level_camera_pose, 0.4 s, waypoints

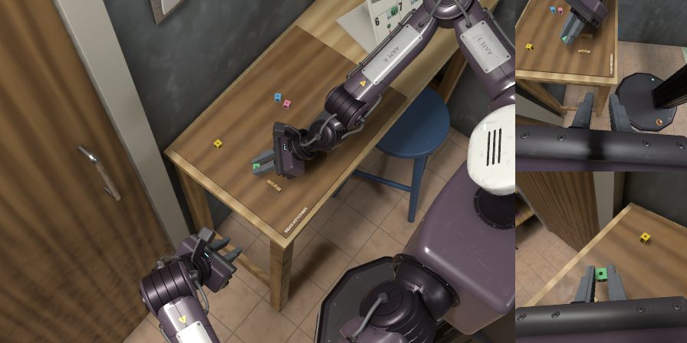R -25 1285 606, -74 67 -5, -6 0 100, 16. L -79 1190 378, 46 70 54, 76 0 -65, 22. Base. Camera 1361, -2 91 42, 100 2 0
R494821402426567495494500600016 L480798344546570554576500435022 B500500500

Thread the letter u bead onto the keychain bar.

R510812413428567517523500597012 L480798344546571554576500435022
